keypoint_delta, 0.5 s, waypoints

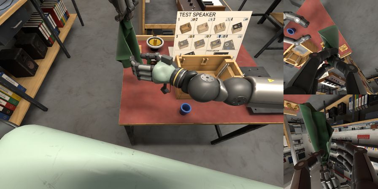R -8 314 343, -74 17 65, -66 0 -75, 31, tips 0 -25 145, 23 24 147, 0 24 147, -23 24 147. L -57 200 430, 9 96 25, -75 -10 65, 0, tips 0 3 143, 23 10 141, 0 -12 149, -23 5 142. Base. Camera 1404, 0 85 53, 100 0 0

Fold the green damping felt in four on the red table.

R486510522502500504496500497t500500500i500500500m500500500r500500500 L500500500t500484491i500500500m500518493r500500500 B500500500
